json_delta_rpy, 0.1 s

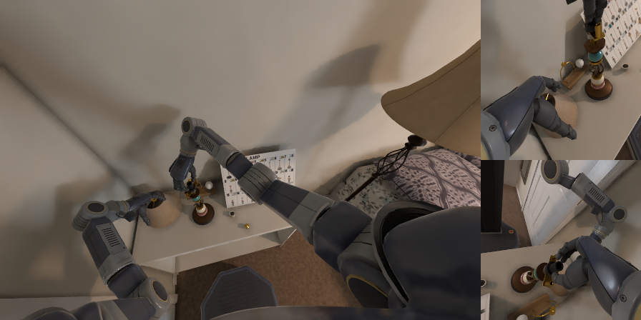R 491 110 333, 0 0 -100, -70 71 0, 29, tips 15 25 125, 24 68 126, 7 69 125, -10 40 66, -22 39 59. L 462 281 223, -9 -19 -98, -91 43 0, 96, tips 14 10 124, 24 -103 125, 6 -104 125, -10 -40 66, -22 -39 60. Base. Camera 110 -15 901, 62 -15 -77, -23 -97 0

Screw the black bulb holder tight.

{"right": {"position": {"x": -0.3, "y": 0.3, "z": -0.3}, "rotation": {"roll": -0.1, "pitch": 0.0, "yaw": 0.1}, "grip": 0.31}, "left": {"position": {"x": -0.2, "y": -0.4, "z": 0.2}}}
